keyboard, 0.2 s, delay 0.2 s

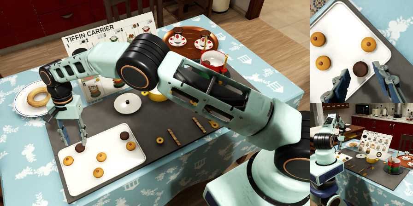R -309 749 467, -1 98 -22, -100 0 1, 49. Base. Camera 829, -2 76 65, 100 2 0

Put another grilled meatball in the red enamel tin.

> d1 f17 s1
